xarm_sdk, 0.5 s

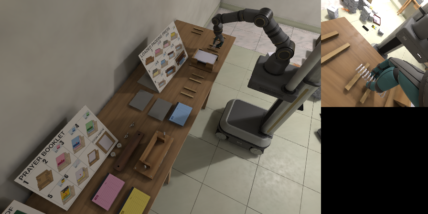R 510 -80 46, 36 -2 -93, -93 0 -36, 14, tips 13 25 105, 18 51 106, 3 51 105. Base. Camera 274 1292 1097, 27 -50 -82, -88 -47 0
arm.set_servo_cartesian([510.1, -80.4, 45.9, -158.7, -1.2, -90.5])
arm.set_gripper_position(150)
arm.move_thumb(12.5, 24.5, 104.9)
arm.move_index(18.5, 51.1, 105.9)
arm.move_middle(3.2, 51.5, 105.3)
base.move(0.0, 0.0, 0.0)

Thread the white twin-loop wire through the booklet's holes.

arm.set_servo_cartesian([493.2, -37.3, 96.1, -147.4, -1.8, -89.6])
arm.set_gripper_position(0)
arm.move_thumb(12.8, 30.8, 102.7)
arm.move_index(18.0, 46.0, 104.5)
arm.move_middle(3.3, 51.2, 104.5)
